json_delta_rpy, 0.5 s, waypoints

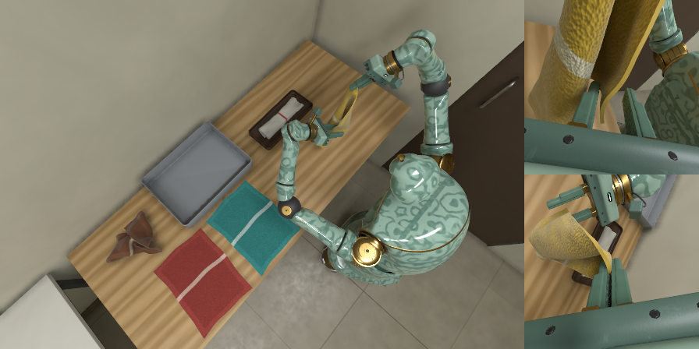R 571 -113 422, 42 49 -77, 49 59 64, 3. L 534 -50 244, -49 -79 -37, -87 43 24, 30. Base. Camera 379 514 1180, 25 -22 -94, -72 -70 -2

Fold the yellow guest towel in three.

{"right": {"position": {"x": -0.1, "y": 0.3, "z": 0.1}, "rotation": {"roll": 0.0, "pitch": -0.1, "yaw": 0.1}, "grip": 0.00}, "left": {"position": {"x": -2.9, "y": -5.2, "z": -3.5}, "rotation": {"roll": 0.0, "pitch": 0.0, "yaw": 0.1}}, "base": {"forward": 0.1, "left": -0.1, "turn_left": 0.0}}
